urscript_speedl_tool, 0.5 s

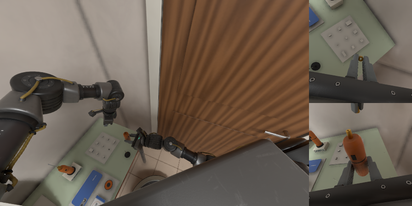R -175 663 277, -87 40 27, 29 0 96, 31. L -314 585 342, -43 90 -8, -30 -6 95, 12. Base. Camera 775, 0 75 66, 100 0 0

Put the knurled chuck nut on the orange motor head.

speedl(in_tool([0.000, 0.000, 0.000, 0.00, 0.00, 0.00]), a=5) # right
rq_move(254) # right
speedl(in_tool([-0.099, -0.146, -0.150, 0.57, -0.05, -1.12]), a=5) # left
rq_move(255) # left
set_base([0.000, 0.000, 0.000])
